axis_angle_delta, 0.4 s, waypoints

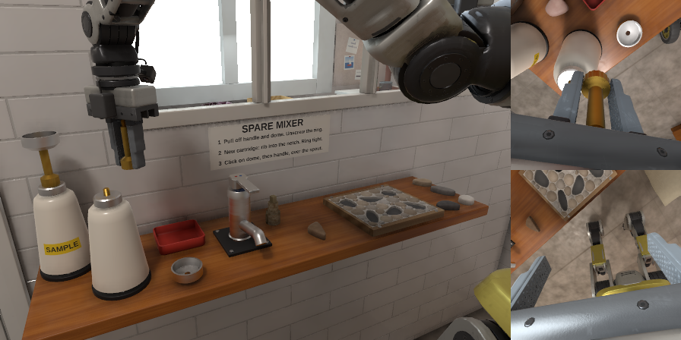R 335 67 377, 0 0 -100, 0 -100 0, 110. L 145 651 234, 0 0 -100, -44 -90 0, 29. Base. Camera -394 412 406, 94 5 -34, 5 -100 -2

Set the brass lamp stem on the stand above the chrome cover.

right position: 0.0 0.0 0.0
left position: -1.7 4.0 -2.5; rotation: 0.01 0.00 1.00 19.3; gripper: 0.0
